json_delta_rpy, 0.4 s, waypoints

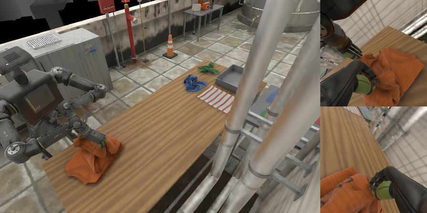R 560 -28 171, -4 -3 -100, 95 30 -5, 0, tips 18 48 121, 23 60 126, 4 53 124, -13 51 122, -28 52 109. L 393 -34 174, 0 0 -100, -96 29 0, 0, tips 16 -43 123, 20 -59 126, 4 -58 125, -13 -54 122, -27 -54 109. Base. Camera 1216 -457 1113, -33 65 -68, 91 42 -4

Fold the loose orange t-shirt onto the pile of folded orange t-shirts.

{"right": {"position": {"x": -2.3, "y": -41.2, "z": -16.8}, "rotation": {"roll": -0.1, "pitch": 0.1, "yaw": 0.0}, "thumb": {"thumb_x": 0.9, "thumb_y": 20.2, "thumb_z": -10.8}, "index": {"index_x": -2.7, "index_y": -19.7, "index_z": -8.0}, "middle": {"middle_x": 1.1, "middle_y": -4.8, "middle_z": -2.2}, "ring": {"ring_x": 0.0, "ring_y": 0.5, "ring_z": -0.1}, "little": {"little_x": 0.1, "little_y": 0.9, "little_z": 0.0}}, "left": {"position": {"x": -2.6, "y": -42.9, "z": -21.1}, "rotation": {"roll": -0.5, "pitch": 0.0, "yaw": -0.4}, "grip": 0.00, "thumb": {"thumb_x": 2.5, "thumb_y": -23.9, "thumb_z": -12.4}, "index": {"index_x": -0.2, "index_y": 18.1, "index_z": -7.2}, "middle": {"middle_x": 0.0, "middle_y": 7.3, "middle_z": -3.1}, "ring": {"ring_x": 0.3, "ring_y": 1.9, "ring_z": -0.8}, "little": {"little_x": 0.1, "little_y": 0.0, "little_z": 0.0}}, "base": {"forward": 0.0, "left": -0.6, "turn_left": 0.0}}
